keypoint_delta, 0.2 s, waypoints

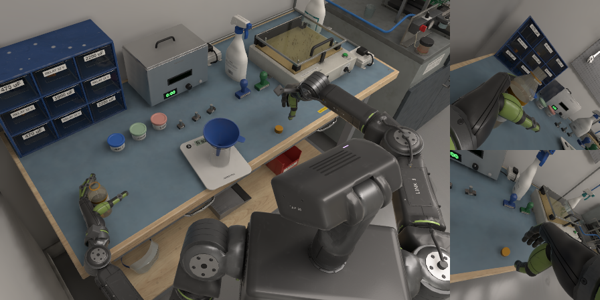R 262 888 951, -1 100 1, -16 -1 99, 47, tips 16 16 124, 21 77 125, 4 78 125, -13 78 122, -28 80 109. L -300 932 643, 41 3 91, 90 12 -41, 96, tips 15 9 124, 21 -103 125, 4 -103 125, -12 -103 122, -28 -103 103. Camera 1004, 4 76 65, 100 -5 0

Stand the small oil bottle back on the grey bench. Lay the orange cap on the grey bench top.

R503483498501501499500501499t500499500i500500500r500500500l500500500 L493498486500500499500500499t500500500i500499500m500500500r500500500l500500500
